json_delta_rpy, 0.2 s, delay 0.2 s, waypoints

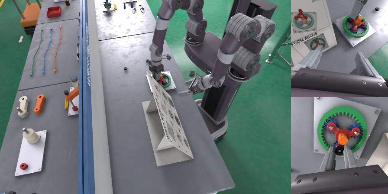R 372 -167 67, 1 0 -100, -5 100 0, 26. L 315 50 113, 33 -62 -71, -88 -47 0, 90. Base. Camera 873 593 974, -30 -56 -77, -85 52 -4

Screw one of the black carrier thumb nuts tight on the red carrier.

{"right": {"position": {"x": -0.4, "y": -1.2, "z": -0.2}, "rotation": {"roll": 0.7, "pitch": 0.0, "yaw": -50.7}, "grip": 0.18}, "left": {"position": {"x": -0.1, "y": -0.2, "z": 0.1}, "rotation": {"roll": -0.4, "pitch": -0.3, "yaw": -0.7}}, "base": {"forward": -0.2, "left": -0.9, "turn_left": 0.0}}
